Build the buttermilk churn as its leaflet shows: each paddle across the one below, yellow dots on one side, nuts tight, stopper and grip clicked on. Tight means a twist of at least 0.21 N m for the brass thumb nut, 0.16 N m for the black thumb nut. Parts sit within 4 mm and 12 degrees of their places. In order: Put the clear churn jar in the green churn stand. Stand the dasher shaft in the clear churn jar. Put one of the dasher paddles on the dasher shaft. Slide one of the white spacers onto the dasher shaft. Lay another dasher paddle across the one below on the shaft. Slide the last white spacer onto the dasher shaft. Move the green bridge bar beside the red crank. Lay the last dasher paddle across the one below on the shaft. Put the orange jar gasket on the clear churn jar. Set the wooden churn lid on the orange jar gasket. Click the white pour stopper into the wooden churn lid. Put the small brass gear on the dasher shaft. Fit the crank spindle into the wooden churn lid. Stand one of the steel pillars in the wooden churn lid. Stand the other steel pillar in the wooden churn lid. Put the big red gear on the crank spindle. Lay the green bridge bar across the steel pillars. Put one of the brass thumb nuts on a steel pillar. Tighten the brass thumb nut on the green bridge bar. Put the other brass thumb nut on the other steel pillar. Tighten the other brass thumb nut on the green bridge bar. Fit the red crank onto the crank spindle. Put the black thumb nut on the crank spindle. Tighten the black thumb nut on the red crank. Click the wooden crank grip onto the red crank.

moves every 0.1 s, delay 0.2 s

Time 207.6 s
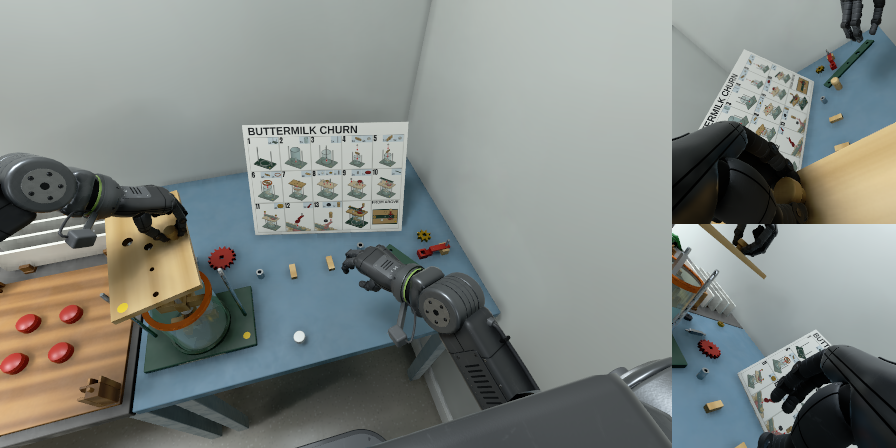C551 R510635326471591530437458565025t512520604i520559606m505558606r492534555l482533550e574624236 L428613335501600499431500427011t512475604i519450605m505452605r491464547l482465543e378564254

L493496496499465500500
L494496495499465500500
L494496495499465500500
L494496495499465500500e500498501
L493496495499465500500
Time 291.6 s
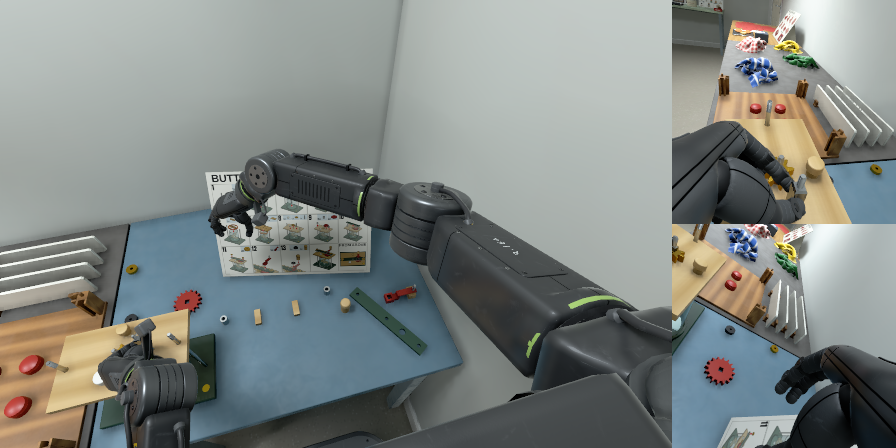C551 R446640356496600498401496510046t513510604i520568605m505569605r491534555l482533550e532584317 L412646297481568571593490534001t512471604i514452605m506462552r492464547l482465542e456625200

hold
L501499499
L501500499
L501502499t502490497
L500504499
L500505499
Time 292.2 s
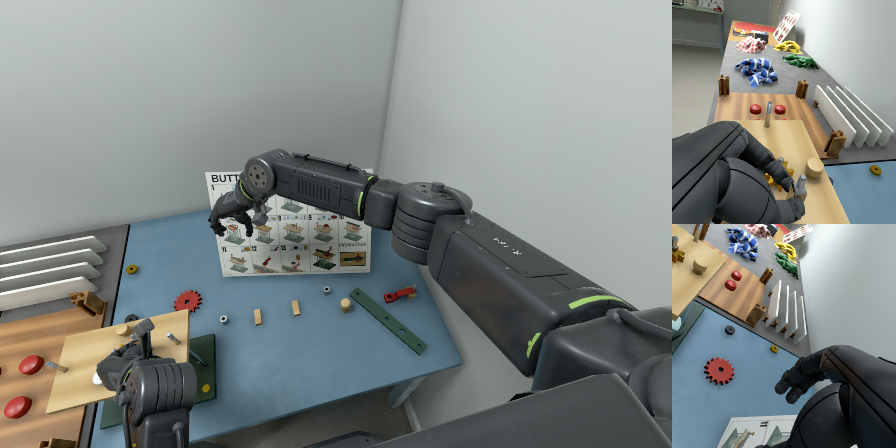C551 R446640356496600498401496510046t513510604i520568605m505569605r491534555l482533550e532584317 L412646297481568571593490534001t512471604i514452605m506462552r492464547l482465542e456625200

L500503500
L500502501
hold
L499501501
L499501498
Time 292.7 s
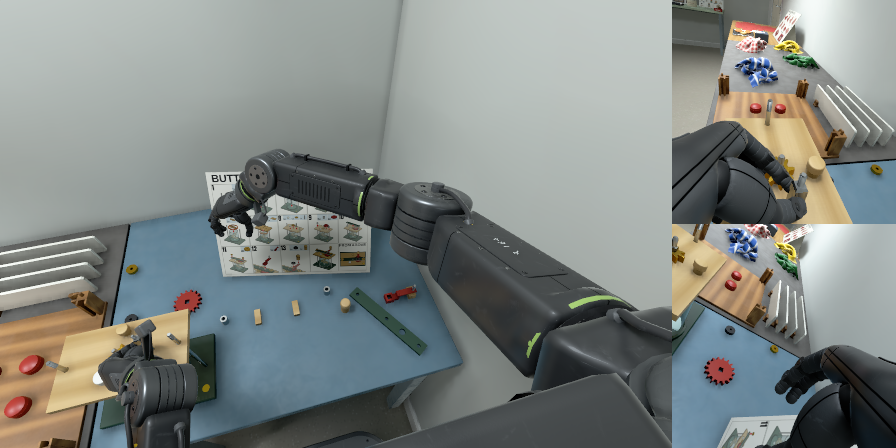C551 R446640356496600498401496510046t513510604i520568605m505569605r491534555l482533550e532584318 L412647298481567571593490534002t514471604i514453605m506462552r492464547l482465542e455625201

L499501496
L501501495
L503501496
L505501498
L506501501
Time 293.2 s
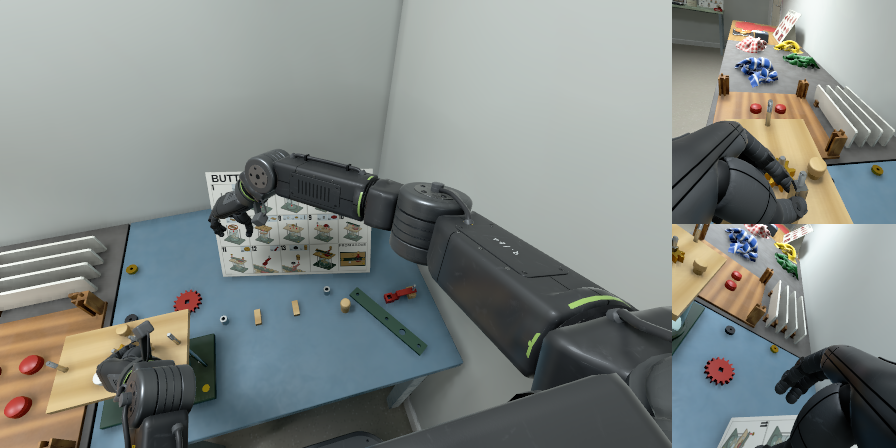C551 R446640356496600498401496510046t513510604i520568605m505569605r491534555l482533550e532584317 L411647297481568571593490534002t514471604i514453605m506462552r492464547l482465542e455624200

L505501503
L503501504
L500501504
L497501504
L495501502
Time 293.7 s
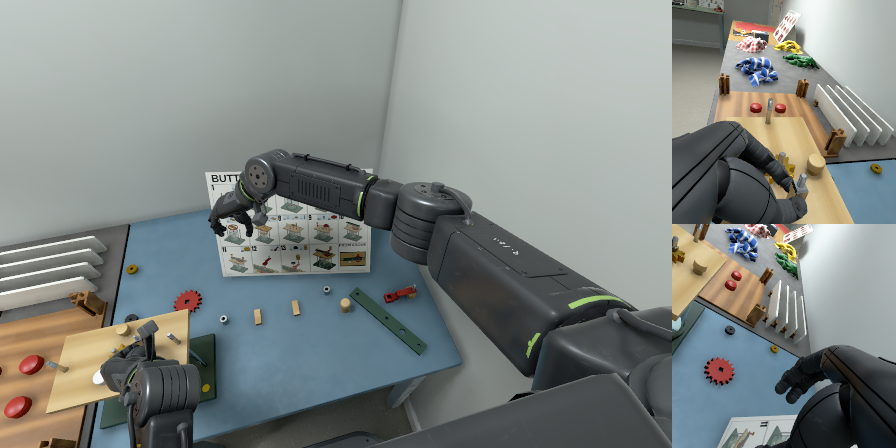C551 R446640356496600498401496510046t513510604i520568605m505569605r491534555l482533550e532584317 L413647297481567571593490534002t514471604i514453605m506462552r492464547l482465542e456625200

L495501499
L496501495e493500496
L499501493t499490497
L502501494
L505500498
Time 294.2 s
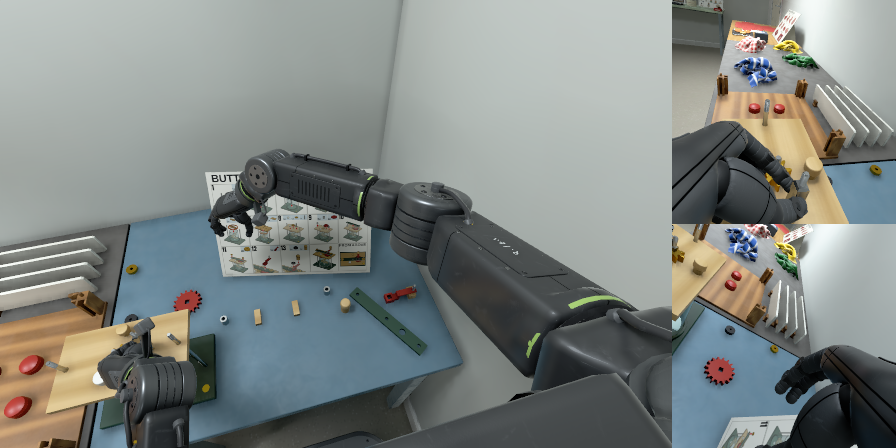C551 R446640356496600498401496510046t513510604i520568605m505569605r491534555l482533550e532584317 L411647298481568571593490534002t514471604i514453605m506462552r492464547l482465542e455625201

L505501501
L504502502
L502503501
hold
hold
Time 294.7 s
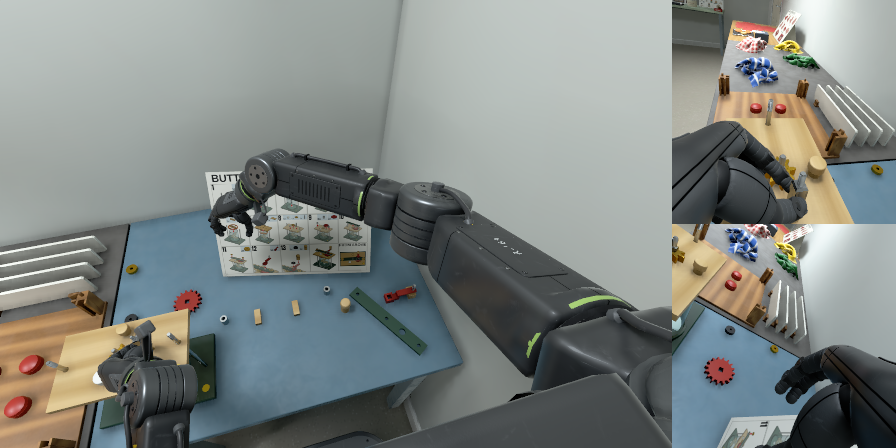C551 R446640356496600498401496510046t513510604i520568605m505569605r491534555l482533550e532584317 L412647297481567571593490534002t514471604i514453605m506462552r492464547l482465542e455625200

L501500500
L500497500
L499496500t498490497
L497496500
hold
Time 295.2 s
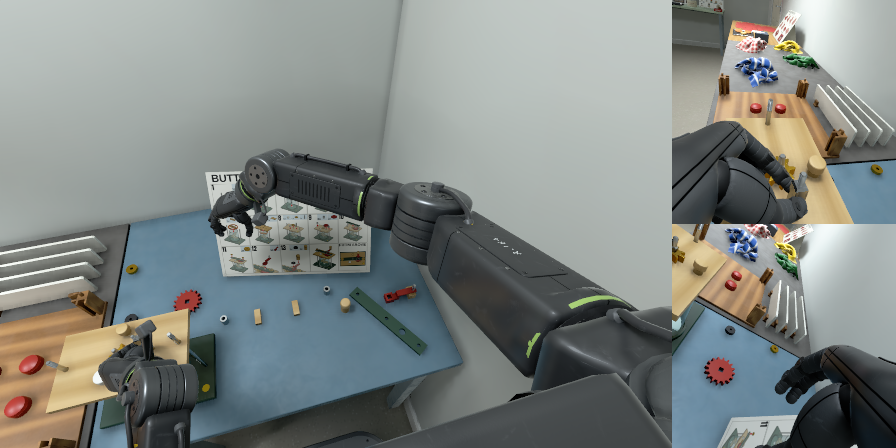C551 R446640356496600498401496510046t513510604i520568605m505569605r491534555l482533550e532584318 L412647297481568571593490534002t514471604i514453605m506462552r492464547l482465542e455625201

hold
hold
hold
L501499499t502489497
hold
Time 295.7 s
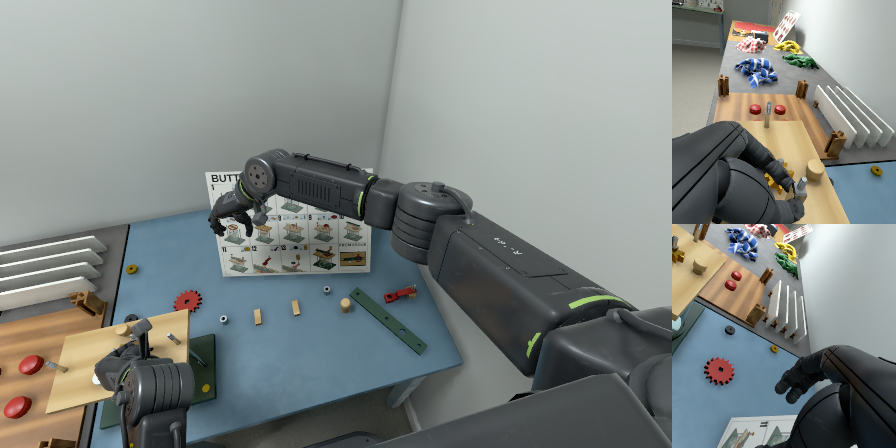C551 R446640356496600498401496510046t513510604i520568605m505569605r491534555l482533550e532584317 L411646297481568571593490534002t511471604i514453605m506462552r492464547l482465542e455625201

R497495492497500503500
R490489479491500507500
R484483469487501510500
R482482466485501512500
R486485473488500510500
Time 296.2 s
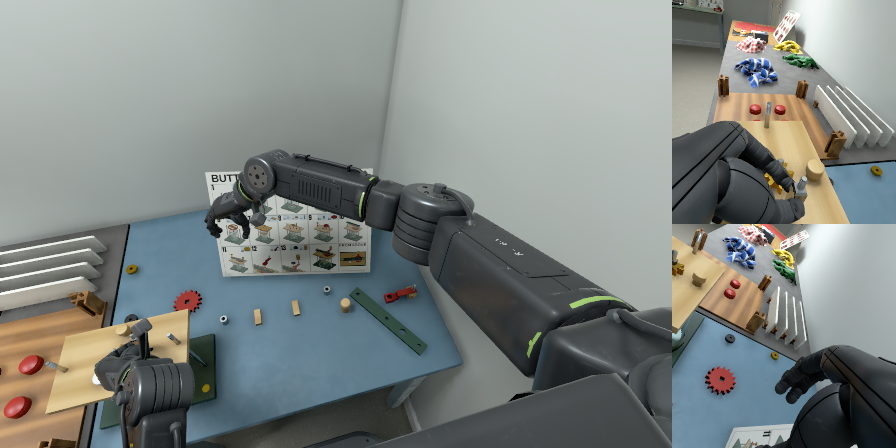C551 R443637351490599491401491511046t513510604i520568605m505569605r491534555l482533550e533585317 L411646297481568571593490534002t512471604i514452605m506462552r492464547l482465542e455625200

R492491483492500506500
hold
Lt503489497
hold
hold
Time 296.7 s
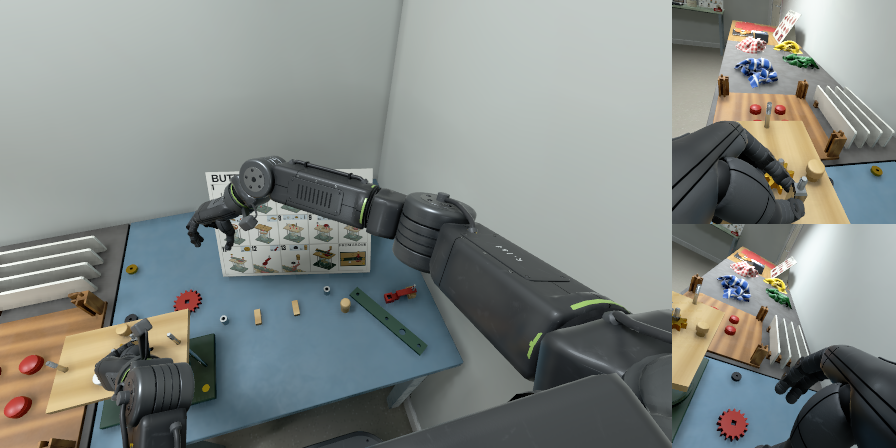C551 R438634344481596480402484513046t513510604i520568605m505569605r491534555l482533550e534588316 L411646297481568571593490534002t512471604i514452605m506462552r492464547l482465542e455625200

hold
hold
R500499499
hold
hold
hold
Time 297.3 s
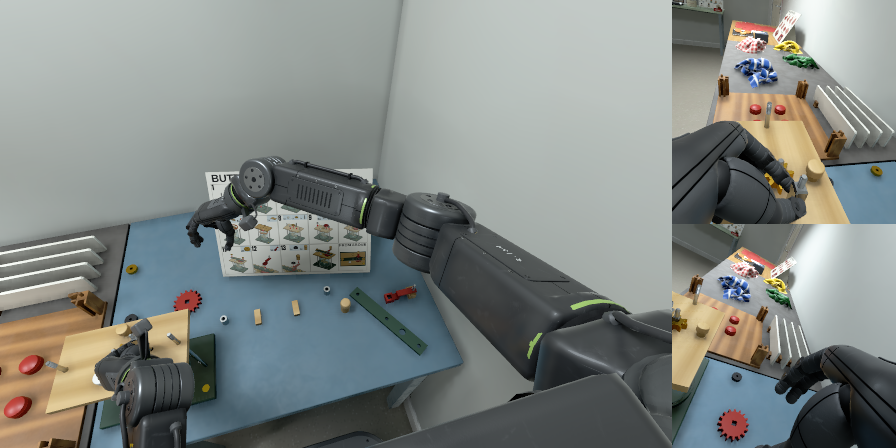C551 R438634344481596480402484513046t513510604i520568605m505569605r491534555l482533550e534588316 L411646297481568571593490534002t513471605i514452605m506462552r492464547l482465542e455625200

L502500498502500501500
L503500498503500503500
L504501497504500504500
L504501497504500504500
hold
hold
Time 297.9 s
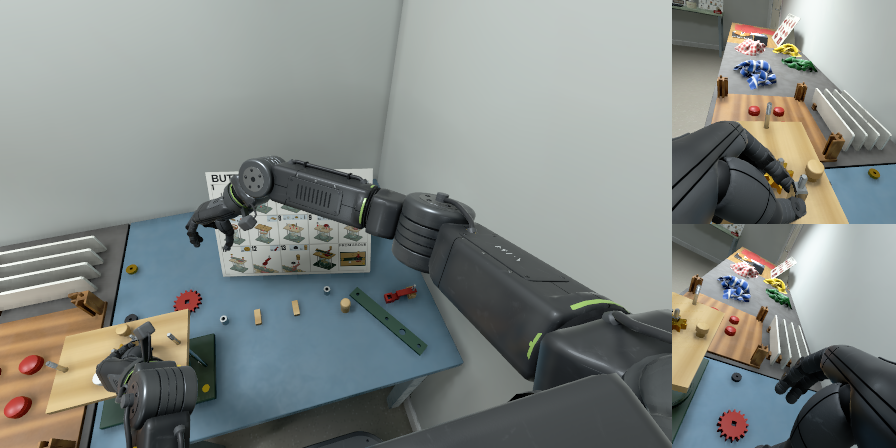C551 R438634344481596480402484513046t513510604i520568605m505569605r491534555l482533550e534588316 L412646297479565573594491534002t513471605i514452605m506462552r492464547l482465542e456624199

L501499499
hold
hold
L500500499e493500500
L500501499e489501499
L500503500e486501499
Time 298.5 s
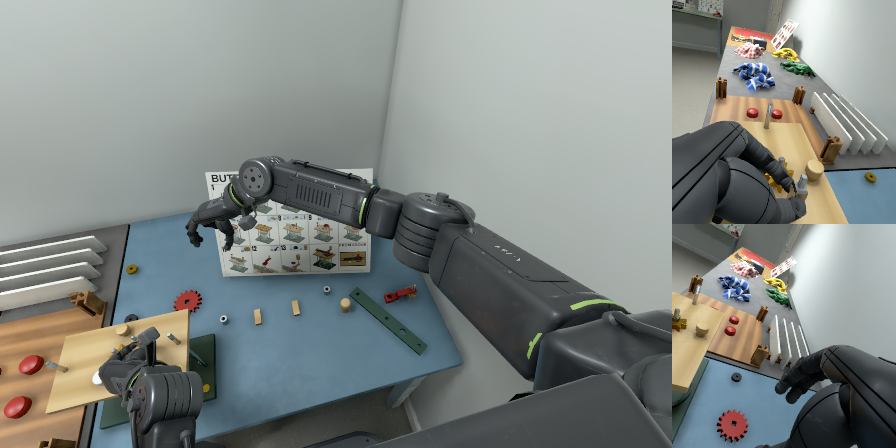C551 R438634344481596480402484513046t513510604i520568605m505569605r491534555l482533550e534588316 L412646297478563574594492534002t513471605i514452605m506462552r492464547l482465542e456624198

L500505500e487501499
Le490500500
hold
hold
hold
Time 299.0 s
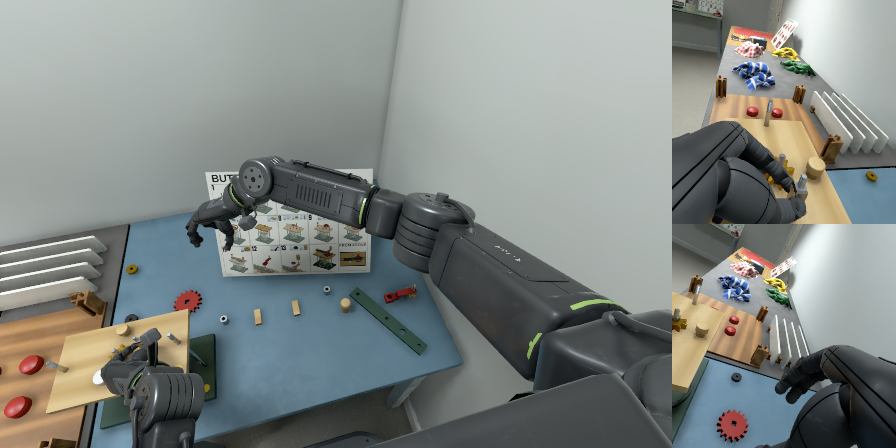C551 R438634344481596480402484513046t513510604i520568605m505569605r491534555l482533550e534588316 L412648297478563574594492534002t513471605i514452605m506462552r492464547l482465542e451624198

hold
hold
L501501499
L502503498
L502504498
L502505499t502491497i501508497
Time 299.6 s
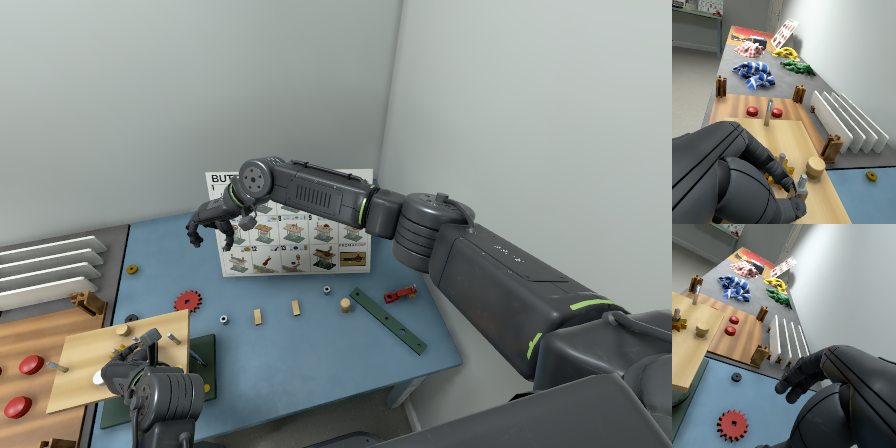C551 R438634344481596480402484513046t513510604i520568605m505569605r491534555l482533550e534588316 L412649297478563574594492534002t513471605i514452605m506462552r492464547l482465542e451624197

L501503499t500497499i500503499
L501502499500501501500t500501500i500499500
Lt500501500i500499500
L500500499500500500500t500502500i500498500
Lt500502500i500498500
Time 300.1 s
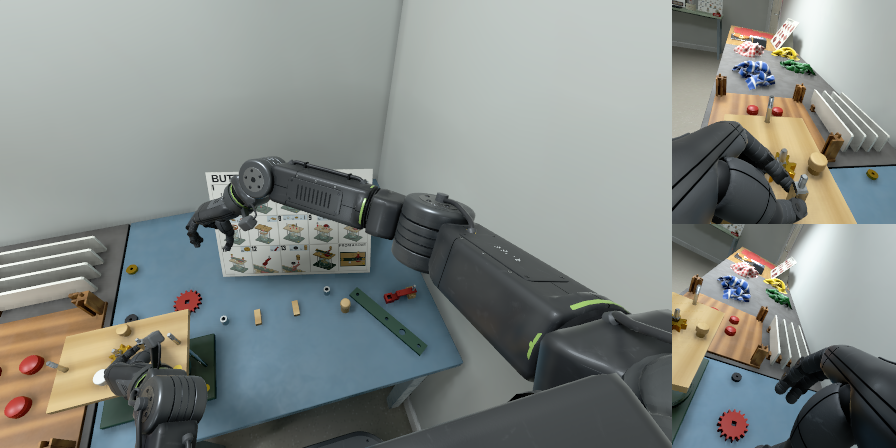C551 R438634344481596480402484513046t513510604i520568605m505569605r491534555l482533550e533588316 L412650297479563575594493533004t513473605i513451605m506462552r492464547l482465542e451624197

Lt500506500i500493500m500500501r500501501l500500501
Lt499507500i499492500m500500502r500500503
Lt499505500i499493500m500501506r500502505l500501503
Lm500500505r500501503l501502505
Lm500500505r500502504
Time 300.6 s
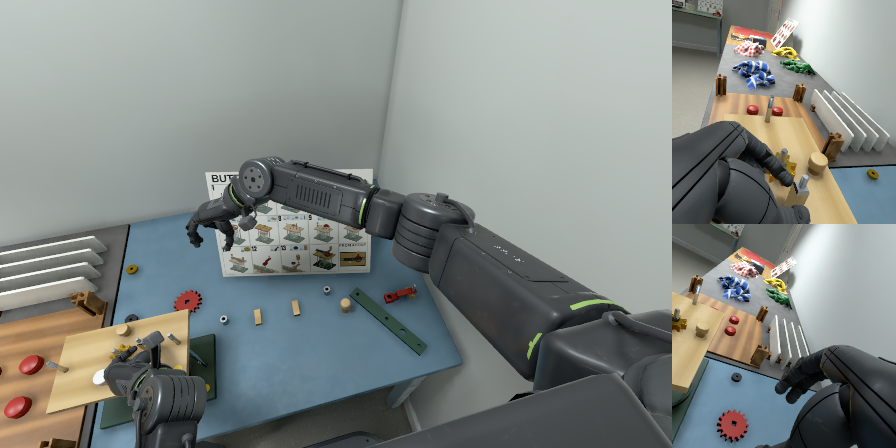C551 R438634344481596480402484513046t513510604i520568605m505569605r491534555l482533550e534588316 L412650297478563574594492534014t513480605i513443605m506462555r492464550l481465544e451624197

Ll500500503
Lr500501503l500500501
L501495499m499500502l500500501
L501486499l500500501
L501480499r500500501
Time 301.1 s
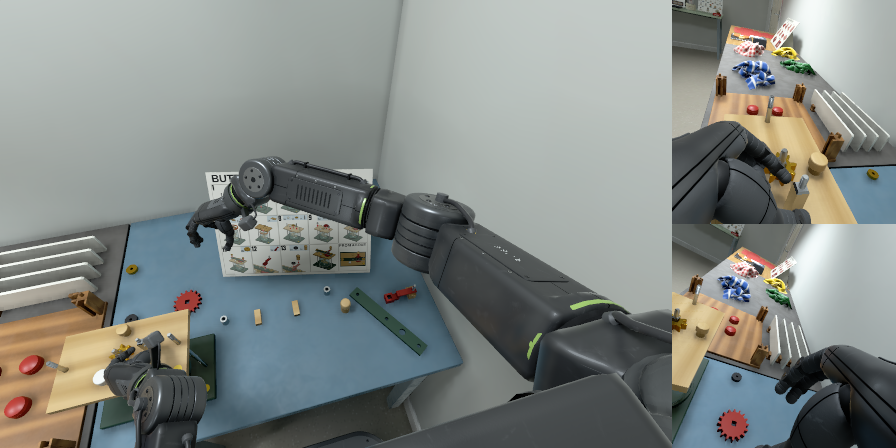C551 R438634344481596480402484513046t513510604i520568605m505569605r491534555l482533550e534588316 L412650297478563574594492534016t512480605i513442605m506462560r492467554l482467548e451624197

L501479499m500500501l500500501
L501483499
hold
Lm500501501
hold
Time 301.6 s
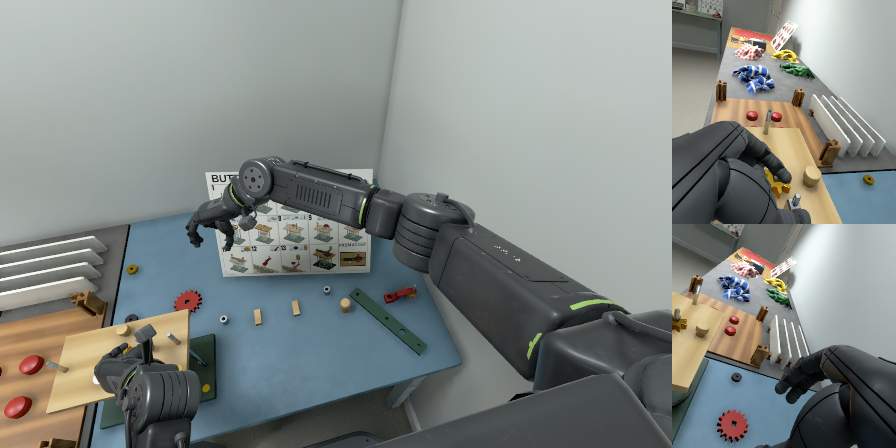C551 R438634344481596480402484513046t513510604i520568605m505569605r491534555l482533550e534588316 L412643297479563574594492534016t512480605i513441605m505463561r492467555l482467550e452624198

hold
Li500498500m500500501
Lt500507501i500491502m500499509
Lt500518501i502481501m499488529
Lt500526499i505476499m499469539
Lt500524497i505480497m499455532
Li505487497m501458515
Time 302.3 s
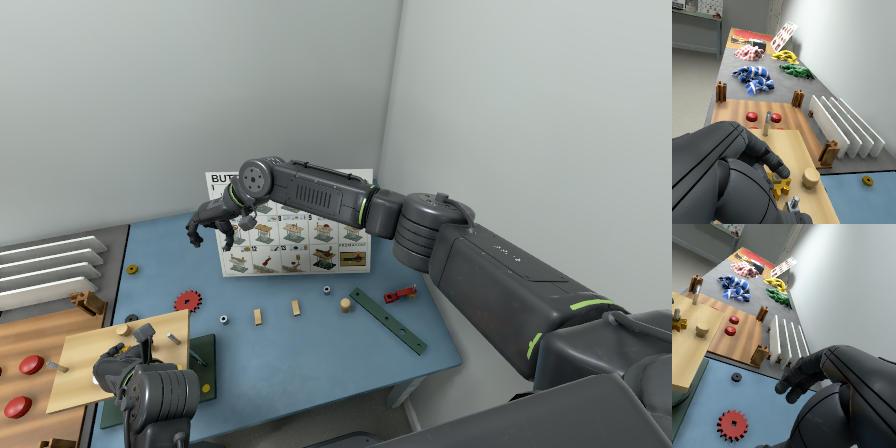C551 R438634344481596480402484513046t513510604i520568605m505569605r491534555l482533550e534588316 L412643297479563574594492534027t512487606i513432607m505463573r492467555l482467550e452624198

Lm501476503
Lm501488500
Li501499500
hold
hold
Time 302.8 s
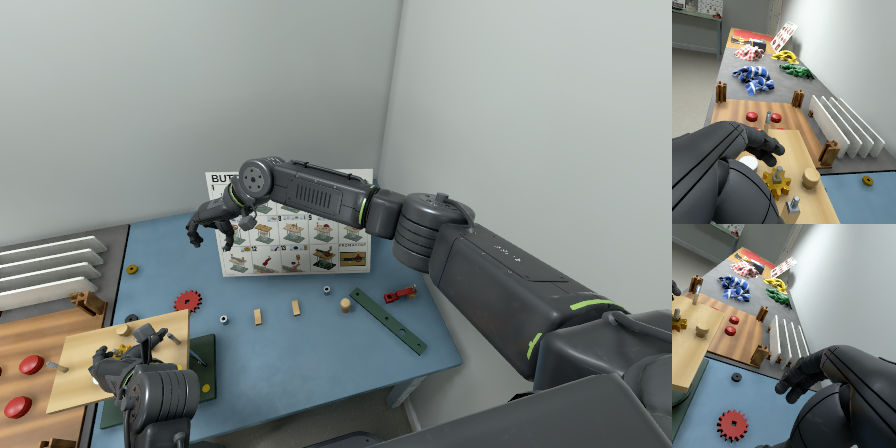C551 R438634344481596480402484513046t513510604i520568605m505569605r491534555l482533550e534588316 L412643297479563574594492534081t512510603i519411604m505413605r492467555l482467550e452624198

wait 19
R508488508 L498488504502501501500t500488502i500509501m500506500e493503505
R515476518 L494476510503503502500t500483502i500515501m500511500e488504509
R520467525 L486465521507506505500t500483501i500515501m500512500e479506516
R520467525 L481462532510509508500t500488500i500512500m500512500e472506521
R517472521 L484470542508513510500t500489500i500512500m500512500e467506527
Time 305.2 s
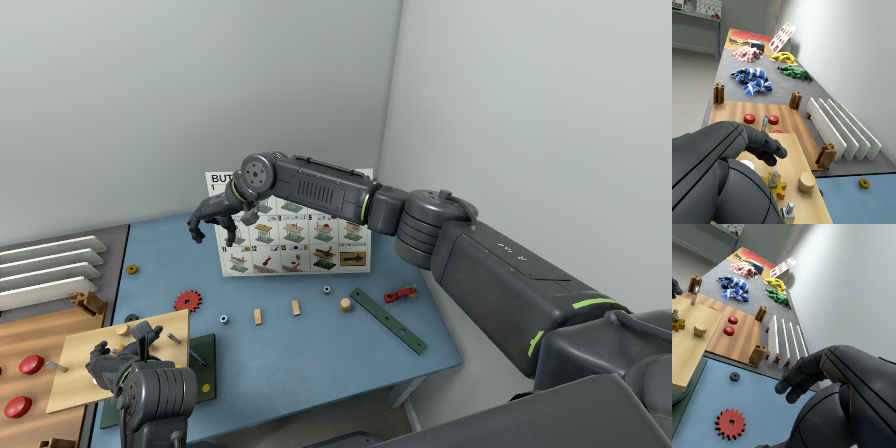C551 R441629348481596480402484513046t513510604i520568605m505569605r491534555l482533550e536585318 L411638299479561576595493532066t512499605i520422605m505419605r492467555l482467550e449625200

R513478516 L493484548504516509500i500512500m500512500e461504531
R508487509 L509506546496517507500t500493500i500505500m500511500e468503532
L523525542489517504500i500504500m500505500e479503532
L533538537484516503500t500501500i500501500m501500500e492503533
R502498499 L538542536482516502500t501496499i500504499m500502499r500499499e492502535
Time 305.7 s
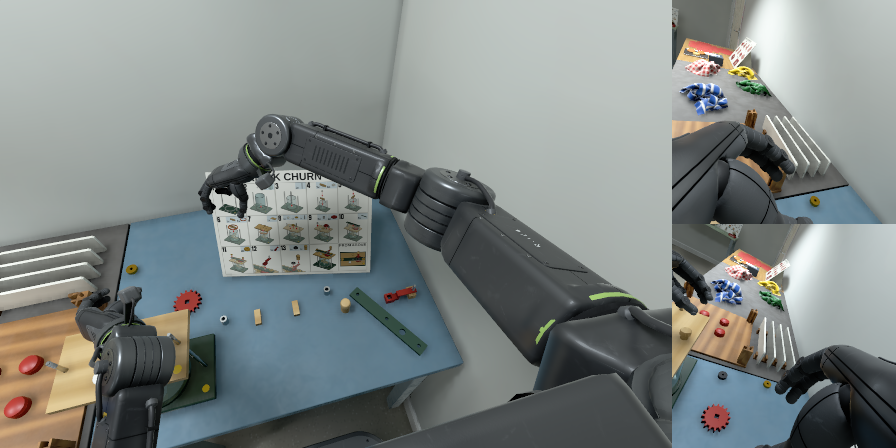C551 R447620355481596480402484513046t513510604i520568605m505569605r491534555l482533550e538580320 L408631317488555583599502513036t512485605i520437605m505436605r492467555l482467550e436627212

L540544535481516502500t500499500i500501500m500502500r500499500e494501538
L539544533480516502500t500497500i500501500m500502500e496500539
L539544530479517504500t500493499i500503500m500503500r500500499l501500499e501500539
L539543527478519506500t500500501i500499500m500501500r500501500l501500500e503498538
L541543523477521509500t500501500i500499500e504497538
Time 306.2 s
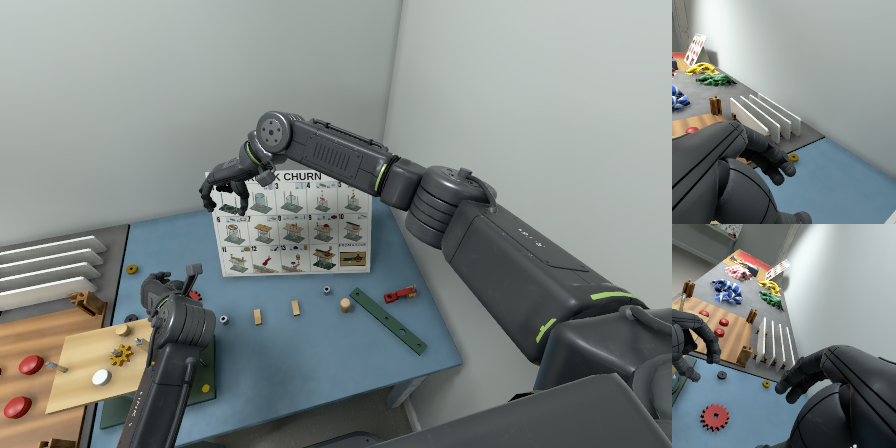C551 R447620355481596480402484513046t513510604i520568605m505569605r491534555l482533550e538580320 L422647330501573569599506492031t513483604i520439605m505438605r492466555l482467550e434628224

L541542520477522511500r500500501
L538542516476522512500
L531541511476521511500t500501500
L514540499475512508500
L495539487476503505500
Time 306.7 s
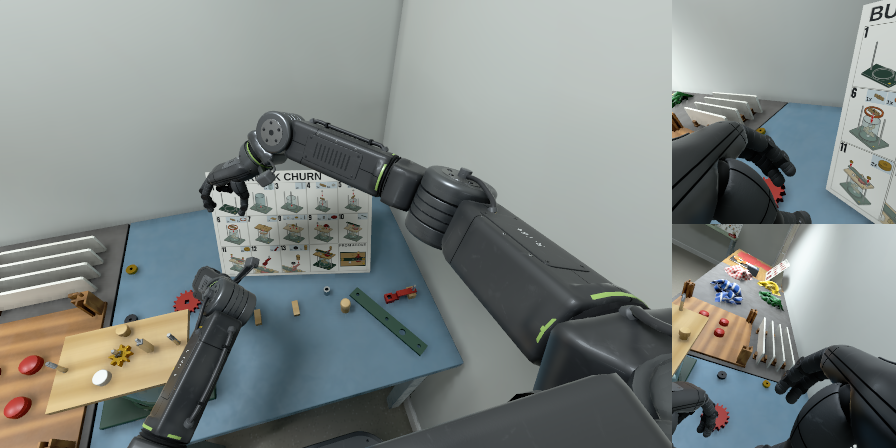C551 R447620355481596480402484513046t513510604i520568605m505569605r491534555l482533550e538580320 L438666340506591541592511462030t512482604i520439605m505439605r492466555l483467550e437626239

L477534476478494502500
L468529471481490501500
L470524474486490501500
L478520481491493501500
L488513489495496501500
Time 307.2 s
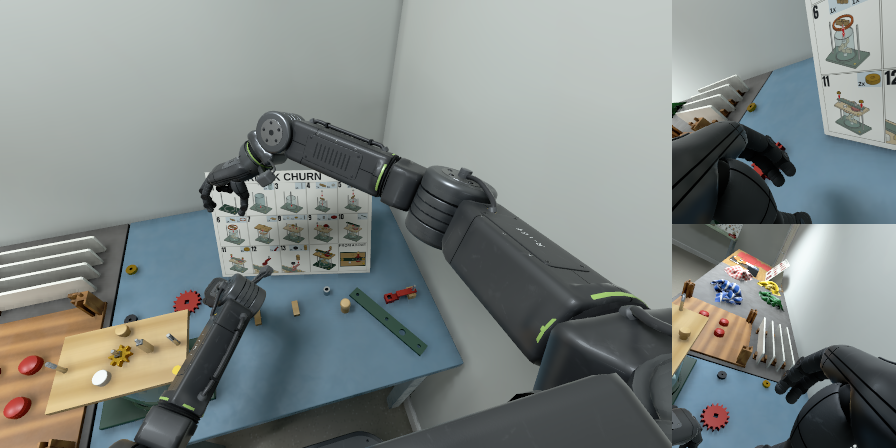C552 R447620355481596480402484513046t513510604i520568605m505569605r491534555l482533550e538580320 L434683333500600506590503456031t512483604i520439605m505439605r492466555l483467550e438625246

L495506495
hold
hold
hold
L499507499500500499500
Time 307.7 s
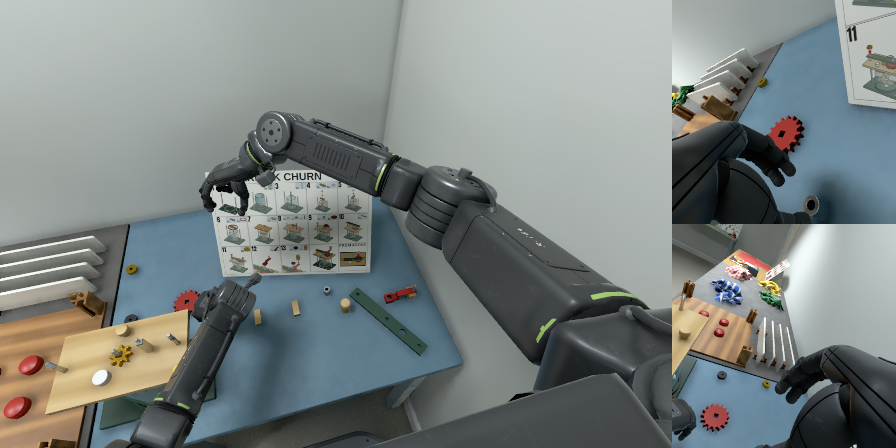C552 R447620355481596480402484513046t513510604i520568605m505569605r491534555l482533550e538580320 L430688329499600500592501460031t512483604i520439605m505439605r492466555l483467550e438625246

L498515498
L498520498e499497508
L499520498
L500518499
L500516499t500497500i500502500m500502500
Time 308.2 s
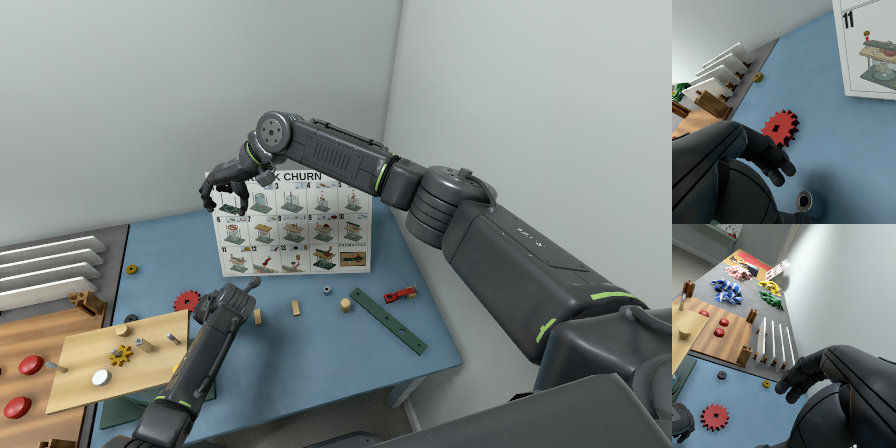C552 R447620355481596480402484513046t513510604i520568605m505569605r491534555l482533550e538580320 L429693329500600500592500460031t512483604i520439605m505439605r492466555l483467550e438624248

L501510499t500495500i500504500m500505500
L501505499t500495500i500504500
Lt500495500i500504500m500505500
Lt500496500i500504500m500505500
Lt500496500i500504500m500505500
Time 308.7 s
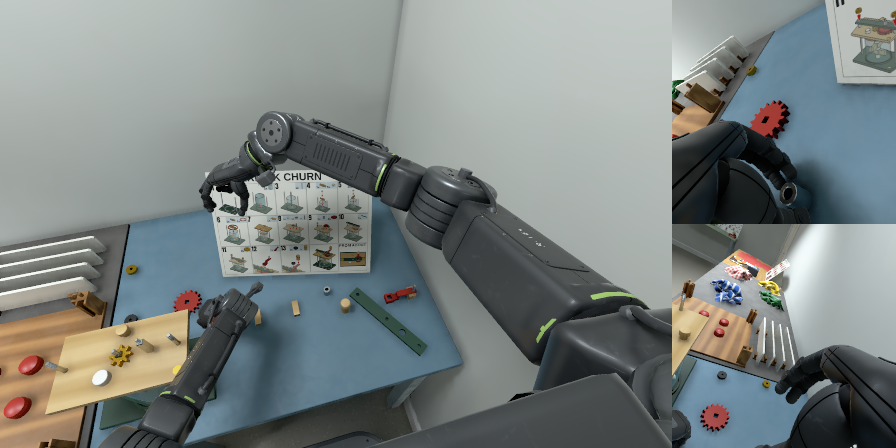C552 R447620355481596480402484513046t513510604i520568605m505569605r491534555l482533550e538580320 L429698329500600500592500460021t512477605i520443605m505444605r492466555l483467550e439624250

Lt500496500i500504500m500505500
L500499499t500496500i500505500m500505500
Lt500500499i500505500m501500500
Li500505500m500499500
Lt500498499i500502500m500501499
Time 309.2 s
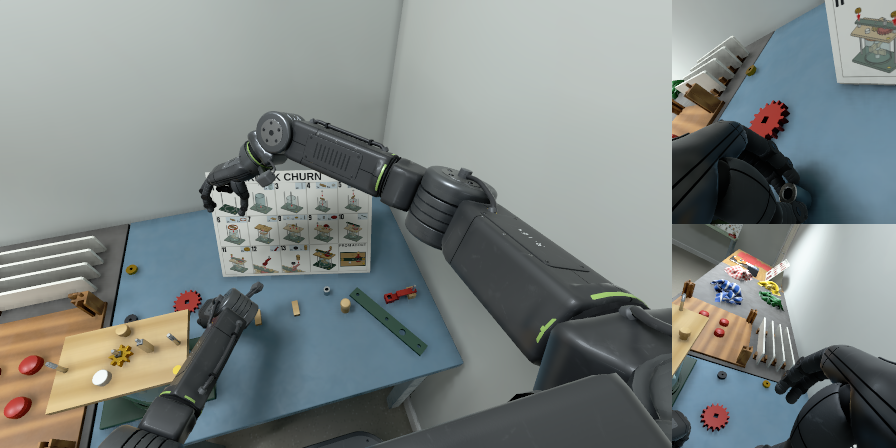C552 R447620355481596480402484513046t513510604i520568605m505569605r491534555l482533550e538580320 L429698329500600500592500460013t513474605i520449605m505449606r492466555l483467550e439624250

Lt501492499m500504499
L500498499t501488498i499502499m500506498r500500497l500500498
L500494499t501490498
L500488499i499504498l500500498
L501480499m499506498r500500498l500500498
